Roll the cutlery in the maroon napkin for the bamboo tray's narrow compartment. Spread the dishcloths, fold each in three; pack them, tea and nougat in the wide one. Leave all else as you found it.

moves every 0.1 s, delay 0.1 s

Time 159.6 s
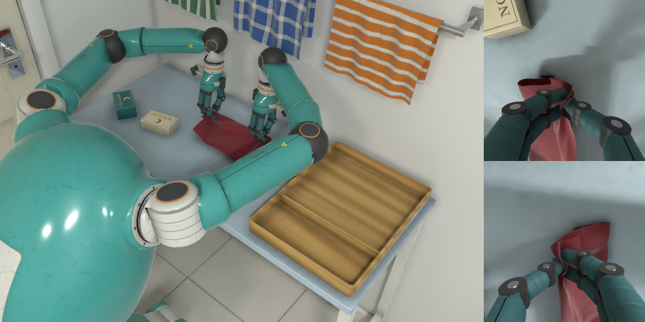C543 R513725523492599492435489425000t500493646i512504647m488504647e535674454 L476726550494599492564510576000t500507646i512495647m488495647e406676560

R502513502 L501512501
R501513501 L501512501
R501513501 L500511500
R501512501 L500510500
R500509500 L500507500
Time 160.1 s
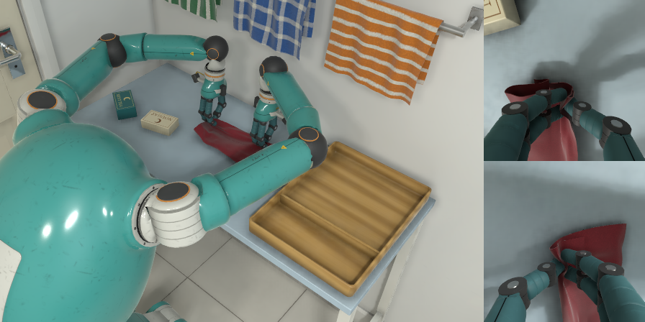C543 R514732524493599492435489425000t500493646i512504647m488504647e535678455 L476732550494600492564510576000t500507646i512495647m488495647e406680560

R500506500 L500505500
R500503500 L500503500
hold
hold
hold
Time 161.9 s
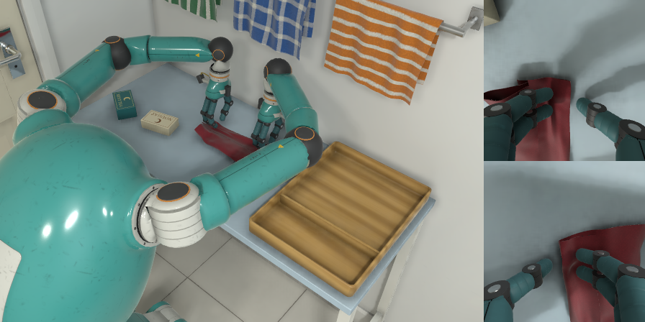C543 R517735527492599492435489425029t500477645i512522646m488522646e533680457 L480735554494599492564510576029t500523645i512478646m488478647e409681559

hold
hold
hold
R500493500500500499500t500491500i500509500m500509500 L501494501t500509500i500491500m500491500
R500486500501500499500t500485500i500515500m500515500 L501488500501500499500t500515500i500485500m500485500
R499481499502500498500 L501482499
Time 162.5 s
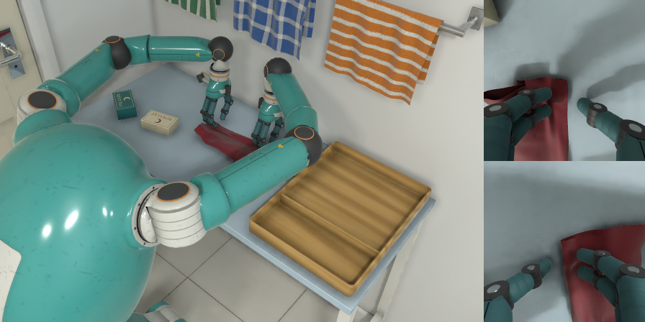C543 R517733528493599492435490424038t500472645i512527646m488527646e533678457 L480733554494600493564510576038t500528645i512473646m488473647e409680559

R498480498502500498500m500508500 L500481499501500499500
R494482496502500498500 L500483496501500499500
R490486493 L500486491501501499500
R485489489501500499500 L498488484502501499500
R480491487501500499500 L495490479502500499500
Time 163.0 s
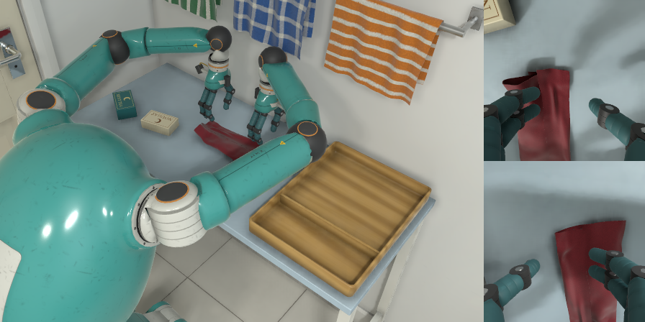C543 R515724526496600496435494424058t500462645i512537646m488537646e534674455 L480725552496600495565507576059t500538645i512463646m488463647e409676559

R479494485501500499500 L494493477501500499500
R479497485501500499500 L494496478501500499500
R482500486501500499500 L495499480501500498500
R485502488501500499500 L495502483501500498500
R489503491501500499500 L495503487501500499500
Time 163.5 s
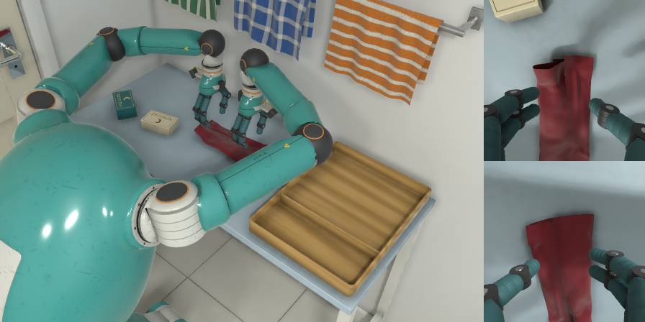C543 R504721518499600498435498424059t500462645i512537646m488537646e537672451 L477721540499600498565502576059t500538645i512463646m488463646e407674560

R493503493501500499500 L497503491
R496502496 L498502495500500500500
hold
hold
hold
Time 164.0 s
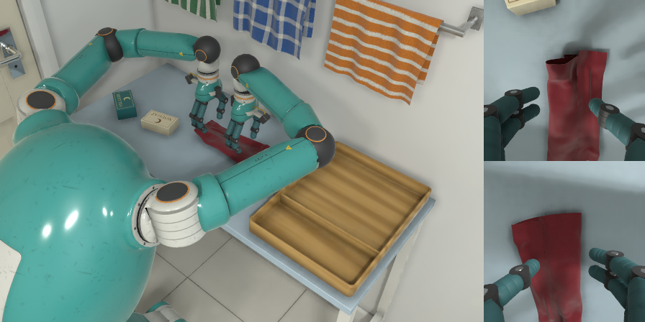C543 R500722515501600500435500424059t500462645i512537646m488537646e538673450 L476723536500600499565500576059t500538645i512463646m488463646e406675560

R499504500t500502500i500498500m500498500 L502503497t500499500i500501500m500501500
R498508500t500506500i500495500m500496500 L503507494t500495500i500504500m500504500
R498511500499499501500t500503500i500498500m500498500 L504511492500500501500t500499500i500501500m500501500
R498513500t500499500m500500501 L504513491t500495500i500504500m500504500
R498514499500500501500t500498500i500501500m500501500 L504514493t500498500i500502500m500502500
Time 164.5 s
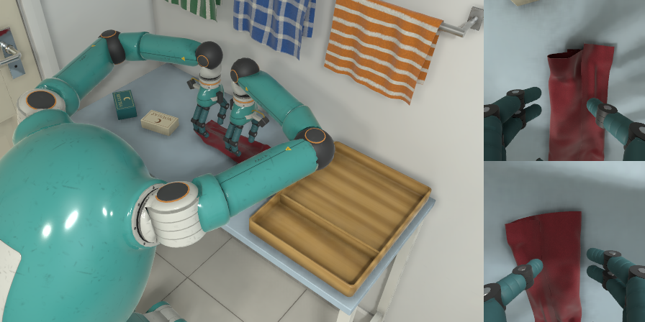C543 R499726515500600499435499424052t500465645i512534646m488535646e538674450 L477726533499600499565501576054t500536645i512465646m488465647e408676560

R498514499500500501500 L503515495499500500500t500496500i500503500m500503500
R499513500 L502514496t500500501i500501500m500501500
R499512500 L501513498t500501500
R499510499e500501500 L500510499t500501500
R499507499 L500508499
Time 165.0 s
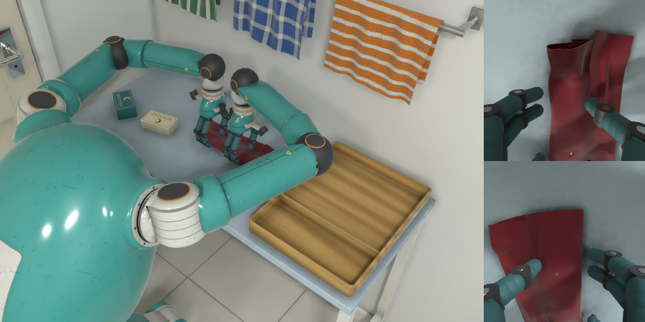C543 R499734514499600499435498424055t500464645i512535646m488536646e538678450 L478734531499600498565502576050t500534646i512467646m488467647e410681559

R500503500
hold
hold
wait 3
L500501500
R500501500 L500502500
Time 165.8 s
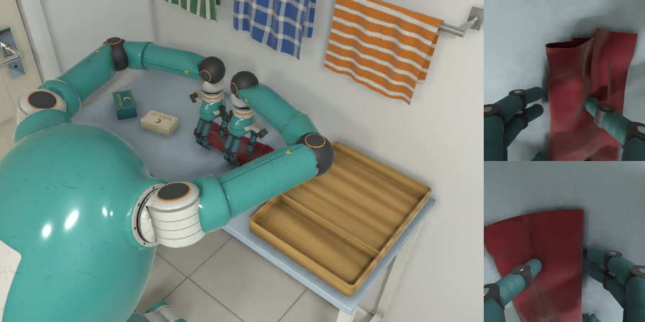C543 R499735514499600499435498424055t500464645i512535646m488536646e538678450 L478735531499600498565502576050t500534646i512467646m488467647e410682559

hold
R500502500 L500501500
L500501500
R500501500 L500502500
R500501500
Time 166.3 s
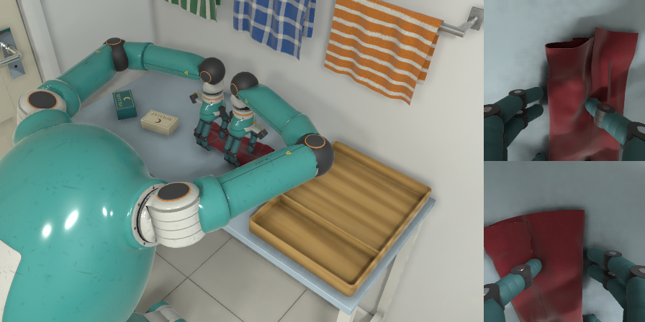C543 R499735514499600499435498424055t500464645i512535646m488536646e538679450 L478736531499600498565502576050t500534646i512467646m488467647e409682559

L500501500
R500501500
hold
Rt500499500
hold
Lt500501500
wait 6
Rt500504500i500495500m500495500 Lt500495500i500505500m500505500
Rt500505500
Lt500495500i500505500m500505500
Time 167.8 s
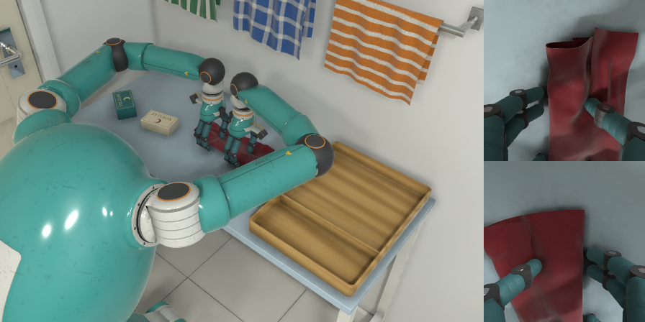C543 R499736514499600499435499424052t500465645i512533646m488534646e538679450 L478736531499600499565502576047t500533645i512469646m488469647e409682559

Rt500505500i500495500m500495500 Lt500495500i500505500m500505500
Rt500505500i500495500m500495500 Lt500495500i500505500m500505500
Ri500495500 Lt500495500i500505500m500505500
Rt500505500i500495500m500495500 L500501500t500495500i500505500m500505500
Rt500505500i500495500m500495500 Lt500495500i500505500m500505500
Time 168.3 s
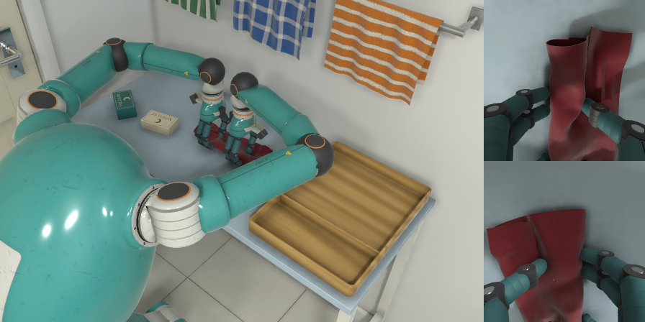C543 R499736514499600499435499424039t500471645i512526646m488527646e538679450 L478736531499600499565502576035t500527646i512474647m488476647e409682559

Ri500495500 Lt500495500i500506500m500505500
Rt500504500i500495500m500495500 Lt500499500i500506500m500505500
R500502500t500504500i500496500m500495500 L500502500500500501500i500506500m500505500
Rt500504500i500495500 Li500506500m500505500
R500501500t500504500i500495500m500495500 L500501500i500507500m500506500
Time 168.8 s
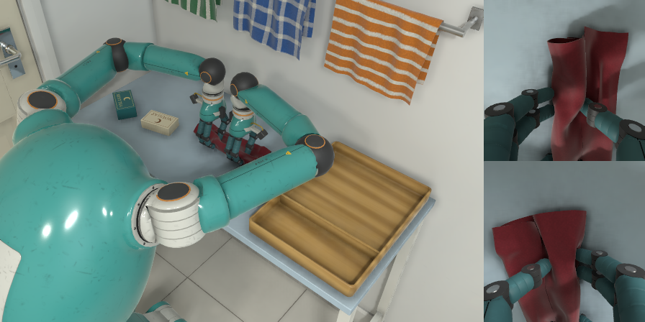C543 R499736514499600499435499424027t500476645i512520646m488521646e538679450 L478736531499600499565502576026t500525646i512481647m488482647e410682559

Rt500504500i500495500m500495500 Li500507500m500506500
Rt500504500i500495500m500495500 Li500507499m500506500
Rt500505500i500495500m500495500 Li500508499m500506500
Rt500505500i500494500m500495500 L500502501i500503499m500507499
Rt500502500i500494499m500495500 Lm500507499
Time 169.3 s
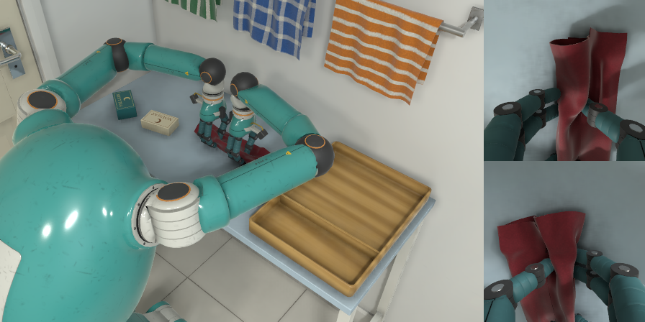C543 R499736514499600499435499424018t500480646i512515647m488514647e538679450 L478736531499600499565502576020t500525646i512488647m488489648e410682559

Rt500499500i500493499m500495500 L500501501m500507499
R500501500i500493499m500495500 Lm500507499
Ri500493499m500494500 Lm500508499
R500501500t500501500i500493499m500494500 Lt500497499i500502499m500504498
Ri500493499m500494499 Lt500493498i500505498m500506496
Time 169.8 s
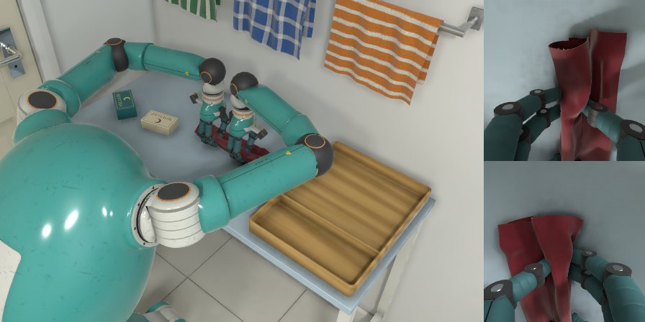C543 R499735514499600499435499424013t500479646i512509647m488508647e538679450 L478736531499600499565502576017t500525646i512489647m488494648e410682559

Ri500494499m500494499 Lt500490497i500507497m500508495
Ri500494499m500499499 Li500506498
Rt500505499i500498499m500498499 L500501500m500507497
Rt500508497i500496498m500496498 Lt500496499i500502500m500506498
Rt500511496i500494496m500493497 L500502500t500495499i500502500
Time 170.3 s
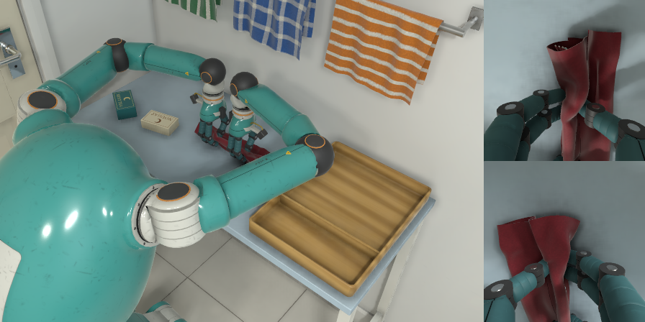C543 R499735514499600499435499424008t500479646i512504647m488505646e538679450 L478736531499600499565502576008t500520644i512494645m488497646e410682559

Rt500508497i500495497m500495498
Rt500507498i500496498 Lt500498500
Rt500504499i500498500m500497500 Lt500497499i500502499m500505498
Lt500496499i500503499
R500501500t500505499i500497499m500497499 Lm500506498
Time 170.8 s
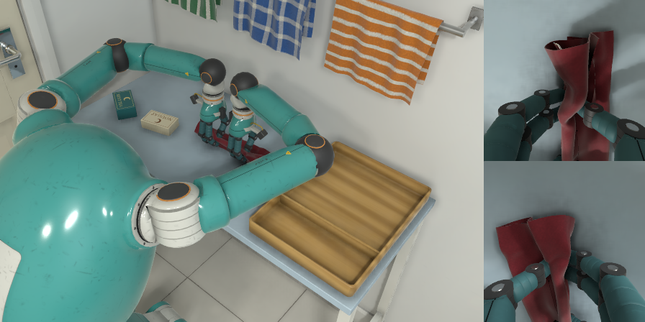C543 R499736514499600499436498424007t500480646i512504646m488504647e538679450 L478737531499600499565502576006t500518644i512494645m488498646e410682559

Rt500506498m500496498
Rt500507498i500496498m500495498 Li500503499
Rt500508498i500495498m500495498 Lt500495499
Rt500508497m500494497 Li500503499
Rt500509497i500494497
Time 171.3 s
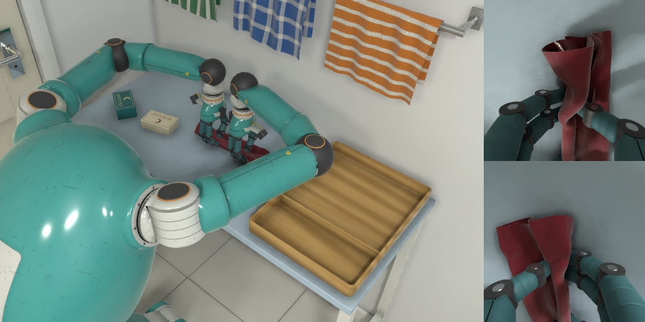C543 R499736514499600499435499424006t500481646i512504646m488504647e538679450 L478737531499600499565502576004t500518644i512495645m488499646e410682559

hold
Lm500506498
hold
Li500504499
hold
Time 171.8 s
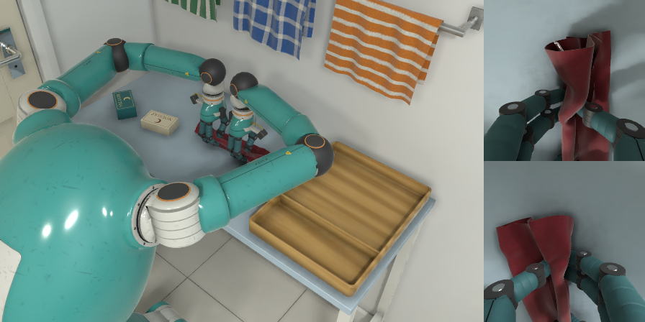C543 R499736514499600499435499424006t500481646i512503646m488504646e538679450 L478736531499600499565502576004t500518644i512495645m488499646e410682559

Lt500495499
hold
Lm500506497
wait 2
L499500501
hold
R501502499 L500501501t500494498
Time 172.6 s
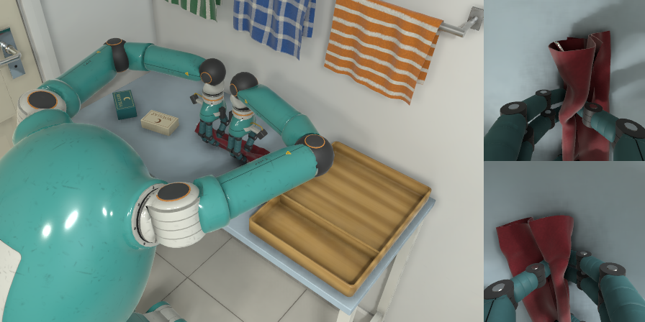C543 R498736514499600499436499424006t500481646i512503646m488504646e538679450 L478736531499600499565502576004t500518644i512495645m488499646e410682559

hold
hold
R501499500 L499498500
R501496500t500511496i500493497m500492497 L499496500t500492498i500506498m500508497
R500493500t500512496 L500492501500499499500m500508496
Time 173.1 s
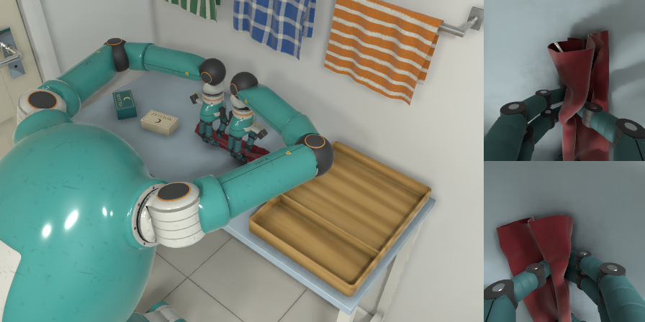C543 R499735515499600499436498424006t500481646i512503646m488504646e538679450 L478736531498600499565502576003t500518644i512495645m488499646e410682559

R500490499500501499500i500492497 L500489501
R500489499 L500488500501500499500t500492497i500507498m500509496
R501490500 L500488500
R501490500 L500488500t500491497
R500491500 L500489500i500506497
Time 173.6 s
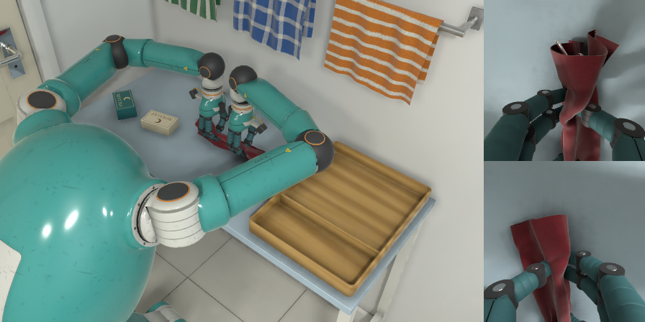C543 R498730514499600499435499424002t500483645i512502646m488502646e538676450 L478730530499600500565501576000t500515644i512498646m488501646e410679559

R500493499 L499492500
R500495500m500493497 L500494500500499499500
Rt500509497i500493497m500492497 Li500505498
L500499500t500496499i500503499m500505497
R500500500 Lt500499500i500500501m500503498
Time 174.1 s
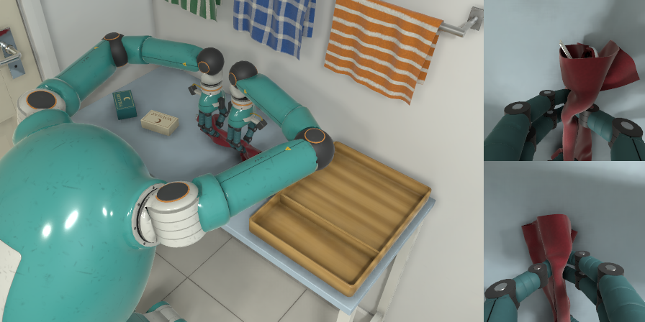C543 R498727514499600499435499424001t500484645i512502646m488502646e537675450 L478728530500600500565500576000t500513644i512500644m488502646e410678559

Rt500510496i500492496m500492496 Li500499501m500502499
Lt500499500
Li500501500
hold
hold
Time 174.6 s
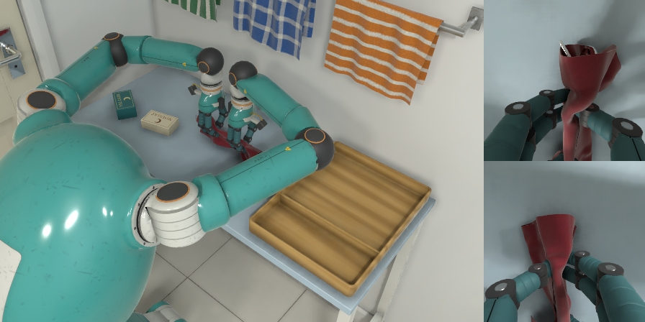C543 R498728514499600499435499424001t500484645i512502646m488502646e537675450 L478728530500600500565500576000t500514644i512499646m488501646e410678559

Lt500498499i500501499m500503498
Lt500497499
Li500501499
hold
Li500502499m500504498
Lt500497499
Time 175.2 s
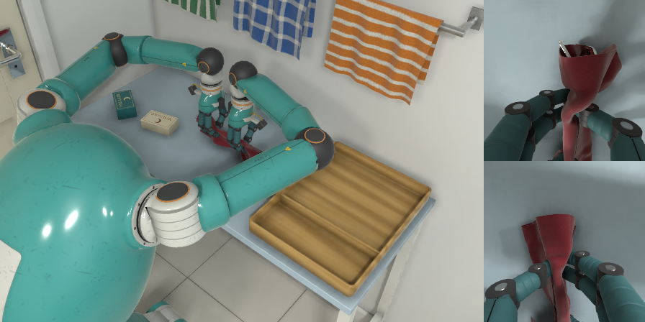C543 R498728514499600499435499424001t500484645i512502646m488502646e537675450 L478728530500600500565500576000t500514644i512499645m488501646e410678559

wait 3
Lt500496499m500505498
Li500503499
hold
hold
Lt500495498
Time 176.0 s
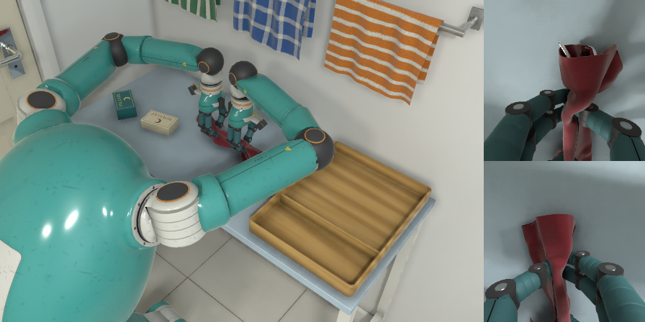C543 R498728514499600499435499424001t500484645i512502646m488502646e537675450 L478728530500600500565500576000t500513644i512500645m488501646e410678559

Li500503498
Lm500506497
Li500504498
hold
Lt500494498
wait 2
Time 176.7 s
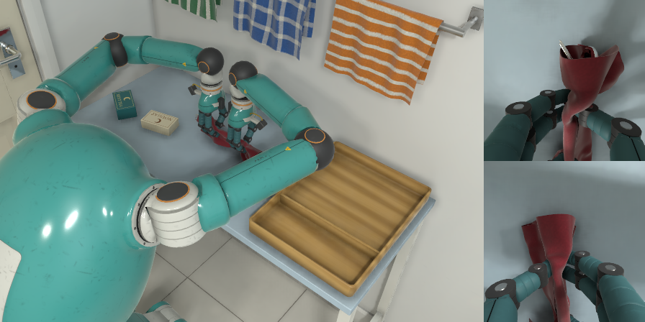C543 R498728514499600499435499424001t500484645i512502646m488502646e537675450 L478728530500600500565500576000t500513644i512500645m488501646e410678559

hold
R499496498 L499496499t500494497i500504498
R498492497500500499500 L497492497t500493497m500507496
R497488496 L496488496i500505498
R495486494 L495486495
R494486493 L494486493
R494487493 L493487492
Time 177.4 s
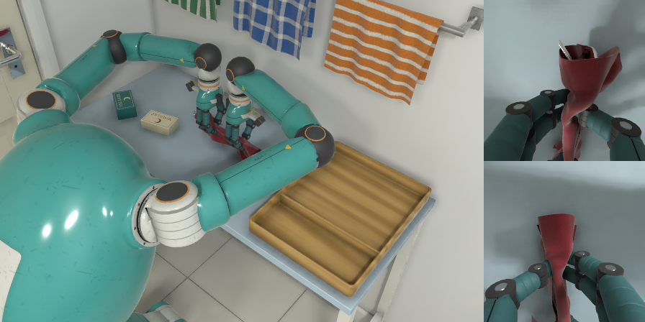C543 R497723512500600499435500424001t500484645i512502646m488502646e538672450 L477723529501600500565500576000t500513644i512500645m488501646e409676559

R494488492 L493488492
R493489491 L493489492
R492491491 L493490492
R492491491 L492491491
R492492491 L491491490
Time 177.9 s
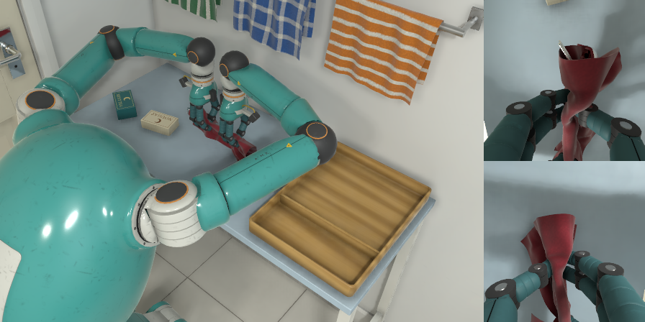C543 R493717508500600499435500424001t500484645i512502646m488502646e538669449 L473717524501600500565500576000t500513644i512500645m488501646e408673559

R491493490 L491492489
R491494490 L491493490
R492495490 L492495491500500501500
R494496492 L494497492
R496497495 L495498494
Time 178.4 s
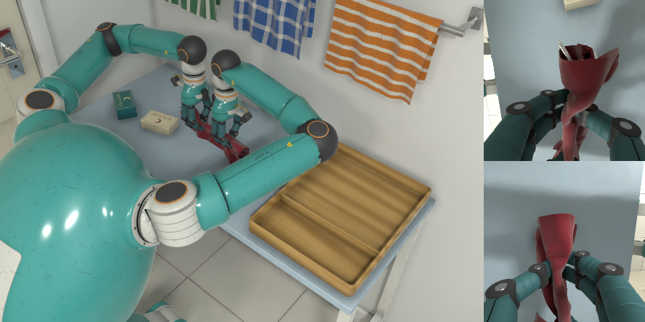C543 R488713503500600499435500424001t500484645i512502646m488502646e538667448 L468713519500600500565500576000t500513644i512500645m488501646e407670559

R497499497
hold
hold
hold
hold
